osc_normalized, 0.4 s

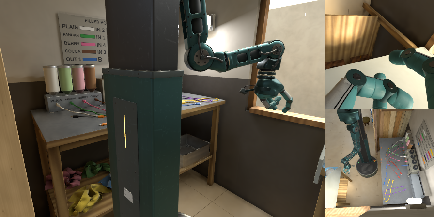R 390 -230 106, 54 -24 -81, 75 -31 59, 34, tips 0 29 106, 20 12 152, -21 12 153. Base. Camera -440 -424 298, 67 69 -25, 72 -70 1

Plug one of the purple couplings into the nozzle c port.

[0.155, 0.585, -0.019, 0.003, -0.006, -0.257, 0.54, 0.000, 0.000, 0.000, 0.000, 0.000, 0.000, 0.000, 0.000, 0.000, 0.000, 0.000, 0.000]
